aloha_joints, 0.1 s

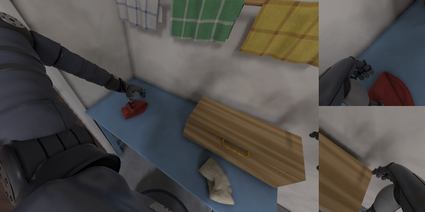R joints 69 64 -55 125 -119 87 -126, 499 -259 233, 0 0 -100, 100 0 0, 96, tips 15 -12 123, 21 106 124, 4 106 125, -13 107 122, -28 104 102. L joints -32 116 -14 108 0 -5 108, 470 453 59, 6 -1 -100, -99 15 -6, 62, tips 15 -8 124, 21 -85 125, 4 -85 125, -12 -86 122, -27 -88 109. Torso joints 634. Base. Head 35 48. Camera 115 46 584, 55 38 -74, 57 -82 0
[-0.555, 2.032, -0.241, 1.890, 0.008, -0.092, 1.894, 0.65, 0.015, -0.008, 0.124, 0.021, -0.085, 0.125, 0.004, -0.085, 0.125, -0.012, -0.086, 0.122, -0.027, -0.088, 0.109, 1.204, 1.114, -0.951, 2.176, -2.077, 1.526, -2.203, 1.00, 0.015, -0.012, 0.123, 0.021, 0.106, 0.124, 0.004, 0.106, 0.125, -0.013, 0.107, 0.122, -0.028, 0.104, 0.102, 0.634, 0.000, 0.000, 0.000, 0.611, 0.837]

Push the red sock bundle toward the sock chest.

[-0.514, 1.993, -0.281, 1.905, -0.014, -0.098, 1.870, 0.65, 0.015, -0.008, 0.124, 0.021, -0.086, 0.125, 0.004, -0.085, 0.125, -0.012, -0.086, 0.122, -0.027, -0.088, 0.109, 1.204, 1.115, -0.951, 2.177, -2.077, 1.526, -2.203, 1.00, 0.015, -0.012, 0.123, 0.021, 0.106, 0.124, 0.004, 0.106, 0.125, -0.013, 0.107, 0.122, -0.028, 0.104, 0.102, 0.634, 0.000, 0.000, 0.000, 0.611, 0.837]
